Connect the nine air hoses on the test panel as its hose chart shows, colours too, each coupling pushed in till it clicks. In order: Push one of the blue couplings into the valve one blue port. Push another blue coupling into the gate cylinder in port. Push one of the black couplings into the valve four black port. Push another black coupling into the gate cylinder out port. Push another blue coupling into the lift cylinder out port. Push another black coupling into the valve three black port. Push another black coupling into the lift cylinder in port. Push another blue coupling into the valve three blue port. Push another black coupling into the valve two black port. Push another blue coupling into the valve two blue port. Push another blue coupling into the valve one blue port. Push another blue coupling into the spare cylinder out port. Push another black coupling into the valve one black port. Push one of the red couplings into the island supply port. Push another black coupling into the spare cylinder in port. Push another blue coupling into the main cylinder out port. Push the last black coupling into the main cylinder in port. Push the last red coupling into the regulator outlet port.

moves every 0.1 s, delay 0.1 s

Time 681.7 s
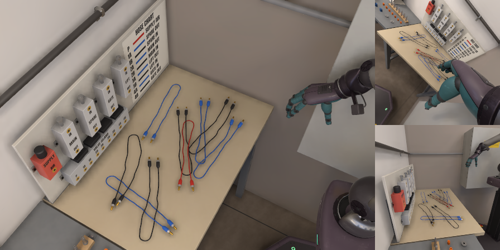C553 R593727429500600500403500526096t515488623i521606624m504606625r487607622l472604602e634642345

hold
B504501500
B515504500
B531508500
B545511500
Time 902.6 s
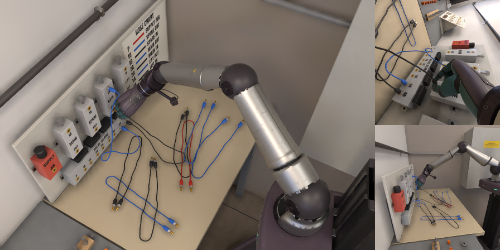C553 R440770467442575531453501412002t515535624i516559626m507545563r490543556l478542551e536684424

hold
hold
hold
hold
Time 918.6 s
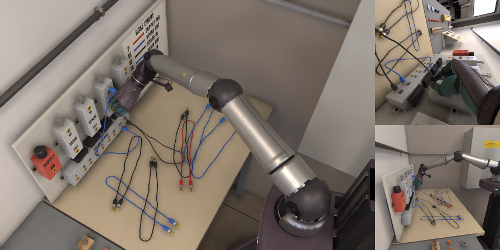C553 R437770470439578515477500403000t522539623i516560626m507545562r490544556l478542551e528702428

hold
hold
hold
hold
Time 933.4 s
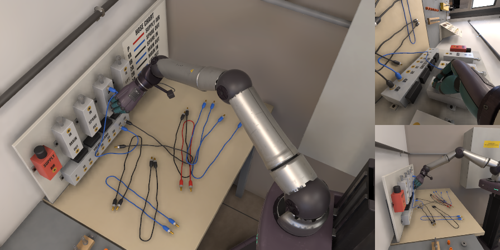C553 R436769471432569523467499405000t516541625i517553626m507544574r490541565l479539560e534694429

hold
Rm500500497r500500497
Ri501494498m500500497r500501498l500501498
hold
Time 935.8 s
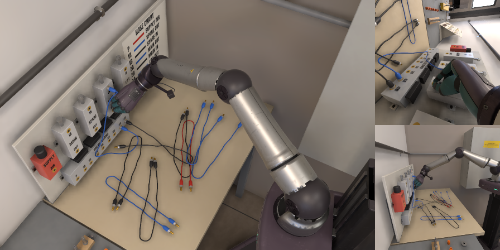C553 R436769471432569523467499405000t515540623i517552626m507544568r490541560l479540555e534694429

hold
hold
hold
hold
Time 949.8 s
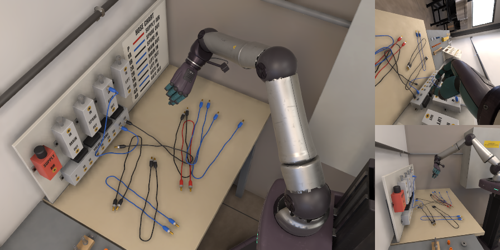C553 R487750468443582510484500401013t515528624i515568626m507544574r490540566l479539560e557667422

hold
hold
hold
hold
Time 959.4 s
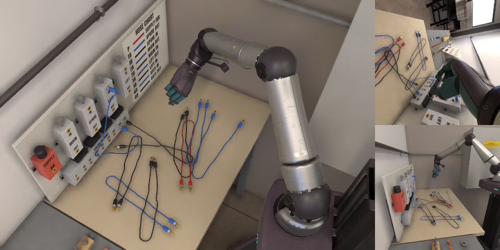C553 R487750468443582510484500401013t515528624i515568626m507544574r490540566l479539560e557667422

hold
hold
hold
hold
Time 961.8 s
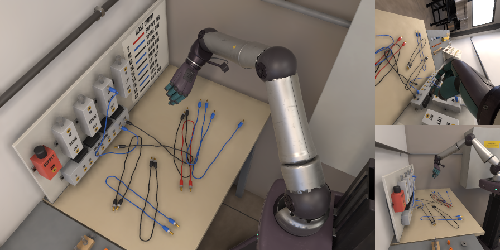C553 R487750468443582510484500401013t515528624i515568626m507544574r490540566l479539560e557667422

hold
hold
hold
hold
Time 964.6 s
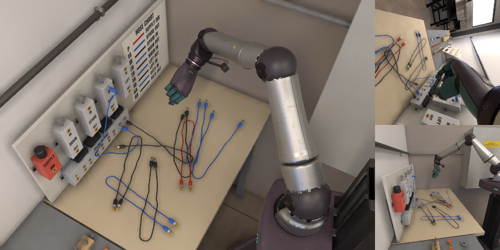C553 R487750468443582510484500401013t515528624i515568626m507544574r490540566l479539560e557667422

hold
hold
hold
hold
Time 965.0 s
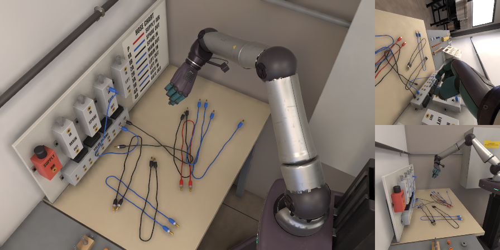C553 R487750468443582510484500401013t515528624i515568626m507544574r490540566l479539560e557667422

hold
hold
hold
hold
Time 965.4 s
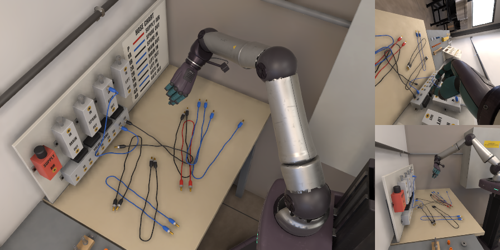C553 R487750468443582510484500401013t515528624i515568626m507544574r490540566l479539560e557667422

hold
hold
hold
hold
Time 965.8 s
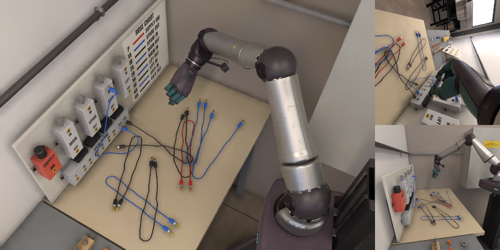C553 R487750468443582510484500401013t515528624i515568626m507544574r490540566l479539560e557667422

hold
hold
hold
hold
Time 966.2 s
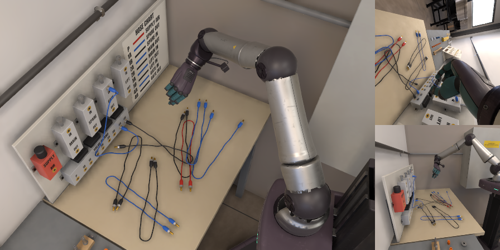C553 R487750468443582510484500401013t515528624i515568626m507544574r490540566l479539560e557667422

hold
hold
hold
hold
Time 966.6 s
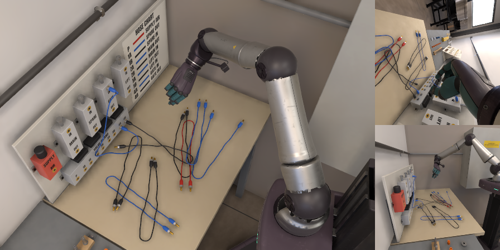C553 R487750468443582510484500401013t515528624i515568626m507544574r490540566l479539560e557667422

hold
hold
hold
R504498495500503498500
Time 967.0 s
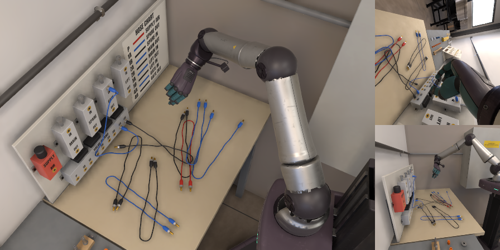C553 R487750468443582510484500401013t515528624i515568626m507544574r490540566l479539560e557667422

R507497492499507496500
R505500489498514493500
R501504489497519491500
R495509491496523489500
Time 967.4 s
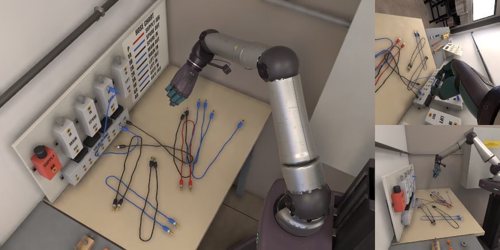C553 R489750466448584513476500403013t515528624i515568626m507544574r490540566l479539560e558665420

R491511492495524488500
R489512494495525488500
R488513495494526489500e489496490
R488514495493526489500e489498492
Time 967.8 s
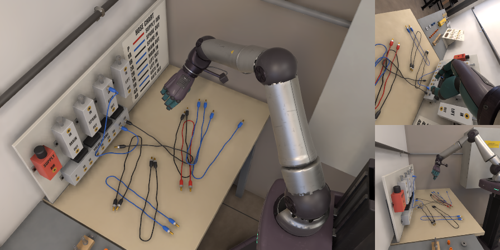C553 R487754464463591520452500412013t515528624i515568626m507544574r490540566l479539560e555662415

R487514495492526490500
R487514495491525490500
R488514496491526491500
R488514496491526491500
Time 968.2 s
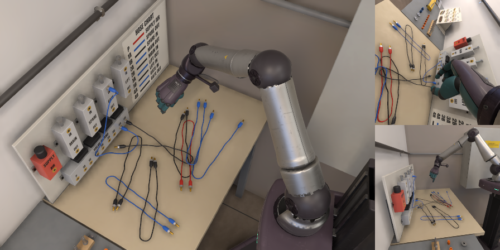C553 R483759463480596520430500429013t515528624i515568626m507544574r490540566l479539560e551661413

R489514496490526492500
R489514496489526493500
R489514496489525494500
R490514496489525495500
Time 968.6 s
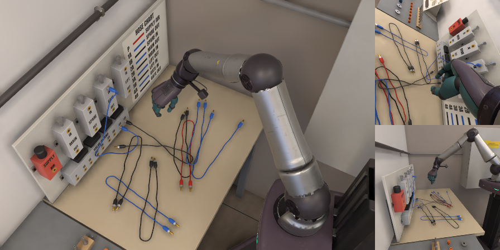C553 R480763462493599512413500451013t515528624i515568626m507544574r490540566l479539560e546663411

R490513497488525496500
R490513497488526496500e490506501
R491514497487526497500
R491514497488526498500
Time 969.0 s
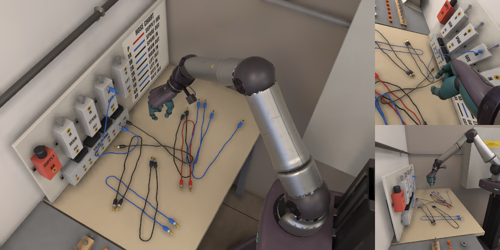C553 R477768461500600501403500476013t515528624i515568626m507544574r490540566l479539560e542664410

R491514497487526499500
R491514497488526500500
R491514497487526501500
R492513496488526502500
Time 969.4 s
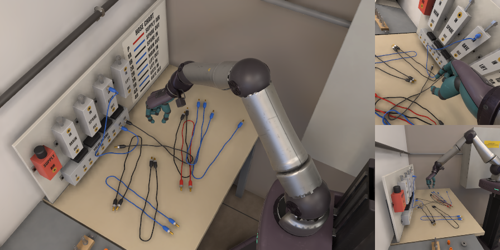C553 R474772459500599487400500503013t515528624i515568626m507544574r490540566l479539560e539666411

R492513496488525503500
R493513496488526503500
R492514497488526504500
R492514496489526505500e502504506
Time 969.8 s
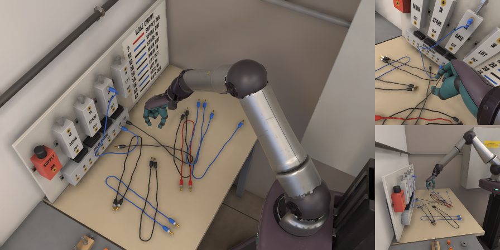C553 R471777458492596475405500530013t515528624i515568626m507544574r490540566l479539560e538668411

R492514496490526506500
R493513496490526506500
R492513495490526507500
R491513495491526507500
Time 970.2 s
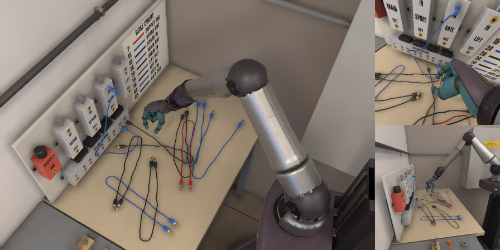C553 R467781457478592468417500555013t515528624i515568626m507544574r490540566l479539560e538669413

R491513495492527508500
R491512494493527508500
R491513494493527508500
R491513493494527508500
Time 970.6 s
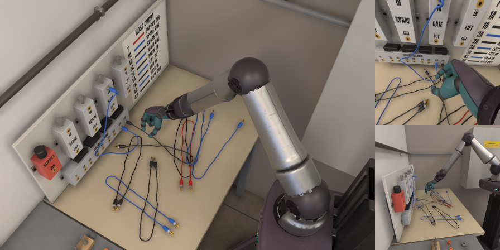C553 R463784455461587468435499576013t515528624i515568626m507544574r490540566l479539560e540670415

R490513493495527508500
R488511494496528508500
R488510495497528508500
R487510495498528508500
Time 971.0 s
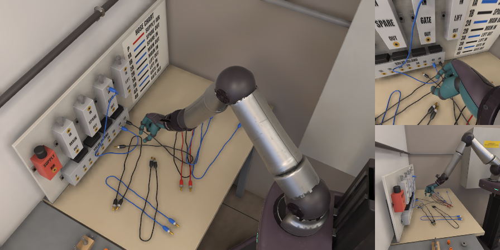C553 R459788453447581476459500591013t515528624i515568626m507544574r490540566l479539560e531672410

R486510495499528509500
R483511495499529509500
R481513496500529508500e450529440
R478517498500527507500e451537439
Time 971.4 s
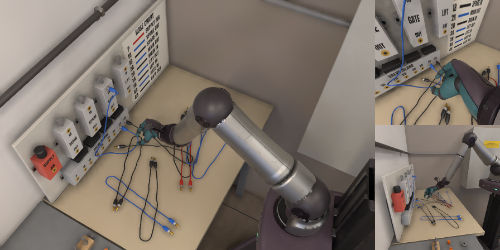C553 R454792452435576492488500599013t515528624i515568626m507544574r490540566l479539560e517676396

R475520500501524506500e455544441
R475521502501518505500
R478520504501512504500
R485514504
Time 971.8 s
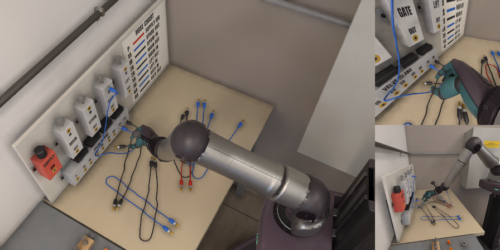C553 R447798453431572508511500599013t515528624i515568626m507544574r490540566l479539560e504688380

hold
R497503501
hold
hold
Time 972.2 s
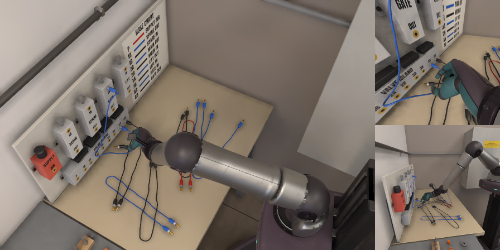C553 R444801454430571511515500599013t515528624i515568626m507544574r490540566l479539560e500694376

hold
hold
hold
R502499501
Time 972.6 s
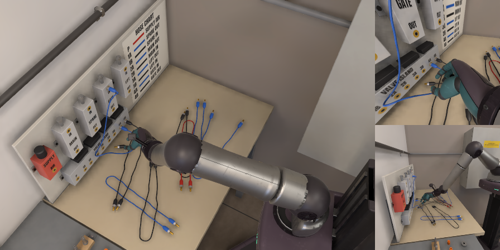C553 R444801454430571511515500599013t515528624i515568626m507544574r490540566l479539560e500695376

R502500502
hold
hold
hold
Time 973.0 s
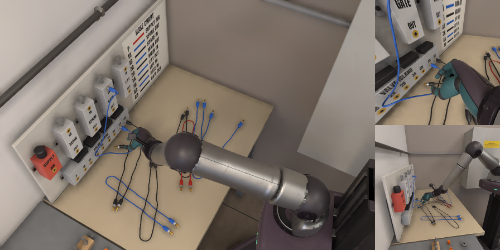C553 R444801454430571511515500599013t515528624i515568626m507544574r490540566l479539560e500695376

R501499500
hold
hold
hold
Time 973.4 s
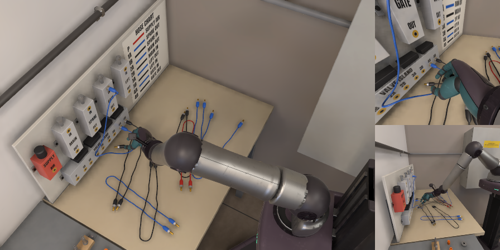C553 R444801454430571511515500599013t515528624i515568626m507544574r490540566l479539560e500695376

hold
hold
hold
hold
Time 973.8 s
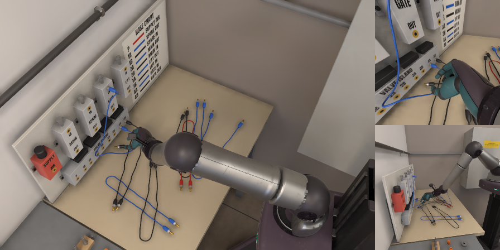C553 R444801454430571511515500599013t515528624i515568626m507544574r490540566l479539560e500695376

hold
hold
hold
hold
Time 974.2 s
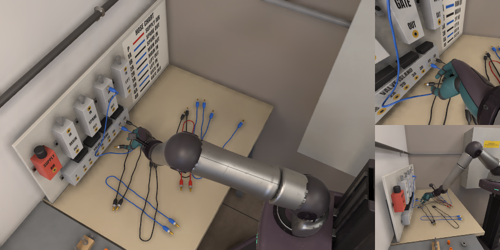C553 R444801454430571511515500599013t515528624i515568626m507544574r490540566l479539560e500695376

hold
hold
hold
hold
